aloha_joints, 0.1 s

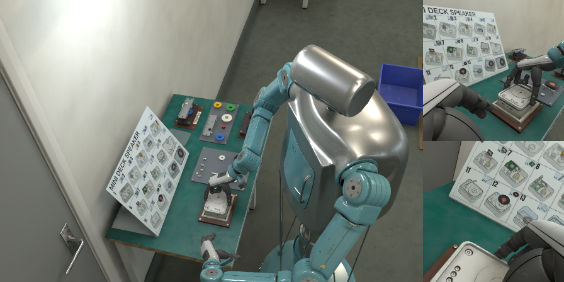R joints 9 37 -56 116 -14 -73 103, 362 -160 856, 16 27 -95, 86 -51 0, 55, tips 15 -1 125, 15 93 127, 6 45 62. L joints 37 22 -37 67 94 -82 -28, 398 85 938, -64 -37 -67, -50 86 0, 96, tips 15 12 123, 21 -106 124, 4 -106 125. Torso joints 427. Base. Camera 556 856 2367, -12 -65 -75, -97 25 -6
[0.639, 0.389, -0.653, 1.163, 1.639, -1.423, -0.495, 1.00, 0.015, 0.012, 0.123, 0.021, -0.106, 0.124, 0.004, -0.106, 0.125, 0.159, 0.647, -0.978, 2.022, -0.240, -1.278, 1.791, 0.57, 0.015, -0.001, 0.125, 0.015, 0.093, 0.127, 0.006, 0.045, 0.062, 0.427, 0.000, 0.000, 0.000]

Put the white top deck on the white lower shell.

[0.639, 0.389, -0.653, 1.163, 1.639, -1.423, -0.495, 1.00, 0.015, 0.012, 0.123, 0.021, -0.106, 0.124, 0.004, -0.106, 0.125, 0.158, 0.645, -0.979, 2.015, -0.243, -1.272, 1.793, 0.53, 0.015, 0.000, 0.125, 0.015, 0.092, 0.127, 0.006, 0.045, 0.062, 0.427, 0.000, 0.000, 0.000]
